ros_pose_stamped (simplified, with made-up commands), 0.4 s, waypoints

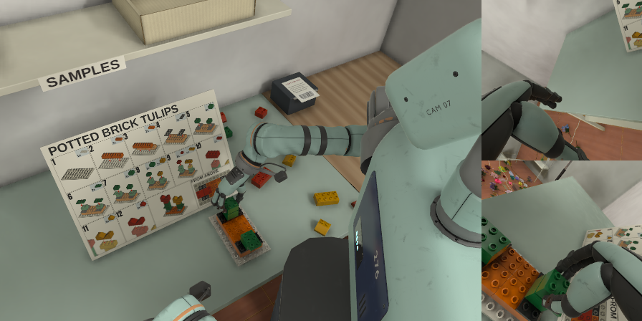R 306 -291 836, -1 1 -100, 79 62 -1, 25, tips 13 20 104, 20 57 105, 5 58 105. L 385 123 1014, 0 0 -100, -100 0 0, 81, tips 13 10 103, 18 -89 104, 3 -90 105. Base. Camera 226 253 1630, 7 -66 -75, -99 -16 4
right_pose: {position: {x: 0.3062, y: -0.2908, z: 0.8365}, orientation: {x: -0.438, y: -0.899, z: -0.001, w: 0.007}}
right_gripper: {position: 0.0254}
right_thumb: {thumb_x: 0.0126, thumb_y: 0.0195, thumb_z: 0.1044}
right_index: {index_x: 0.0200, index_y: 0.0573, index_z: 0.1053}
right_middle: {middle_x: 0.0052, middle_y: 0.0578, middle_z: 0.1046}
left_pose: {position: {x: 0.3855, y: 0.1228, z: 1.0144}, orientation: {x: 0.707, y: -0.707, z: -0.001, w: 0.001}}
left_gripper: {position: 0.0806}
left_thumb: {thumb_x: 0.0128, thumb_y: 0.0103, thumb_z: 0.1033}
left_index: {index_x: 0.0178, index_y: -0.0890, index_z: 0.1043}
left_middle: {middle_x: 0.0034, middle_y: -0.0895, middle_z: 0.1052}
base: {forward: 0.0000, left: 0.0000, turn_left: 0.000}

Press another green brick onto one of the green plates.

right_pose: {position: {x: 0.3055, y: -0.2912, z: 0.8241}, orientation: {x: -0.438, y: -0.899, z: 0.000, w: 0.008}}
right_gripper: {position: 0.0103}
right_thumb: {thumb_x: 0.0161, thumb_y: 0.0530, thumb_z: 0.0904}
right_index: {index_x: 0.0174, index_y: 0.0395, index_z: 0.0993}
right_middle: {middle_x: 0.0048, middle_y: 0.0435, middle_z: 0.0985}
left_pose: {position: {x: 0.3854, y: 0.1231, z: 1.0142}, orientation: {x: 0.707, y: -0.707, z: -0.001, w: 0.001}}
